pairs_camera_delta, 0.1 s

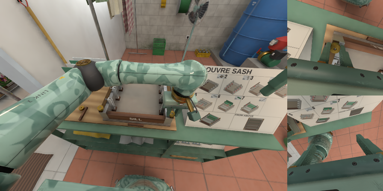R 388 -8 250, 1 65 76, 99 7 -7, 110. L 127 79 424, -1 64 77, -100 -4 3, 24. Base. Head 5 50. Camera 1244, 0 -64 -77

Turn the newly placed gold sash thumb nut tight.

R: position x=+0 y=+0 z=+0 | L: position x=+0 y=+0 z=+1 rotation rx=+0.0 ry=+19.0 rz=+21.9 grip=-24
